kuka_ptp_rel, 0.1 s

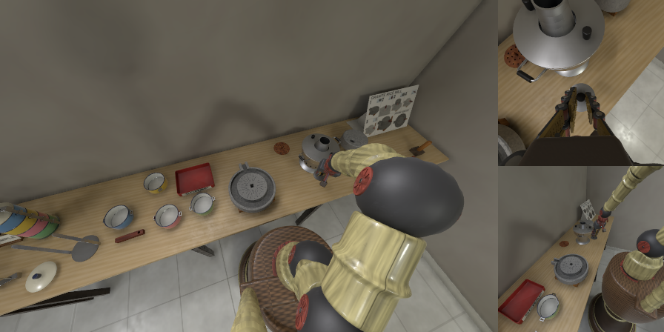R joints 35 -28 73 97 0 14 1, 428 -275 169, 33 -23 -92, -58 -81 0, 18. Torso joints 246. Head -9 57. Camera 43 179 944, 53 -8 -84, -15 -99 0

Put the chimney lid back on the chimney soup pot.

PTP_REL {A1 -0.12, A2 -0.76, A3 -2.13, A4 -0.04, A5 0.13, A6 2.83, A7 -0.28}
GRIP(0.0)
